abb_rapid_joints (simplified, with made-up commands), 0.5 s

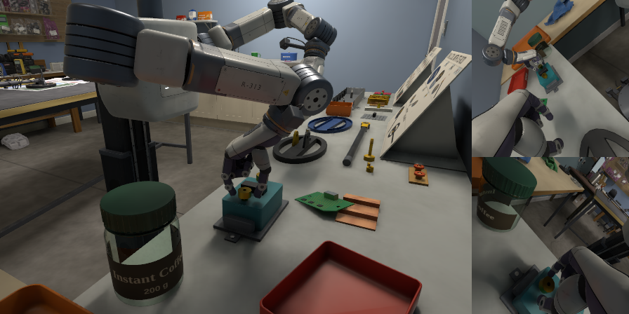R joints 96 39 -107 89 114 -108 -147, 471 -244 80, 1 0 -100, -96 -29 0, 20, tips 16 22 124, 15 71 126, 7 43 68, -10 41 59, -22 41 53. L joints 126 47 -128 110 -40 47 127, 463 126 179, 0 0 -100, 0 100 0, 20, tips 15 -22 124, 15 -71 126, 6 -44 74, -10 -40 66, -22 -39 60. Torso joints 730. Camera 708 -725 354, -44 82 -35, 88 47 -1
T_ROB_R: MoveAbsJ [96.0,38.7,-107.0,89.3,114.5,-108.2,-146.6], v10, fine, tool0;
T_ROB_R: g_MoveTo 19.9;
T_ROB_R: Set_thumb [16.1,22.4,124.4];
T_ROB_R: Set_index [14.7,71.4,125.7];
T_ROB_R: Set_middle [6.9,43.2,67.7];
T_ROB_R: Set_ring [-9.9,41.3,59.0];
T_ROB_R: Set_little [-22.0,40.6,53.0];
T_ROB_L: MoveAbsJ [126.3,46.8,-127.7,110.0,-39.9,47.1,126.7], v10, fine, tool0;
T_ROB_L: g_MoveTo 20.4;
T_ROB_L: Set_thumb [15.1,-22.2,124.5];
T_ROB_L: Set_index [15.1,-71.4,125.5];
T_ROB_L: Set_middle [6.2,-43.8,74.4];
T_ROB_L: Set_ring [-10.3,-40.3,66.4];
T_ROB_L: Set_little [-21.8,-38.8,60.1];
Set_torso [729.9];

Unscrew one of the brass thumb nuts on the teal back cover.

T_ROB_R: MoveAbsJ [94.5,53.2,-104.6,91.1,129.3,-84.5,-101.8], v150, fine, tool0;
T_ROB_R: g_MoveTo 19.7;
T_ROB_R: Set_thumb [15.3,22.6,124.4];
T_ROB_R: Set_index [14.7,70.6,125.7];
T_ROB_R: Set_middle [5.9,43.9,73.9];
T_ROB_R: Set_ring [-9.9,40.5,65.1];
T_ROB_R: Set_little [-21.7,39.6,58.0];
T_ROB_L: MoveAbsJ [126.3,46.8,-127.7,110.1,-39.9,47.1,126.8], v10, fine, tool0;
T_ROB_L: g_MoveTo 19.9;
T_ROB_L: Set_thumb [15.2,-22.3,124.5];
T_ROB_L: Set_index [14.6,-71.7,125.6];
T_ROB_L: Set_middle [6.2,-44.0,74.5];
T_ROB_L: Set_ring [-10.3,-40.4,66.5];
T_ROB_L: Set_little [-20.7,-38.8,59.7];
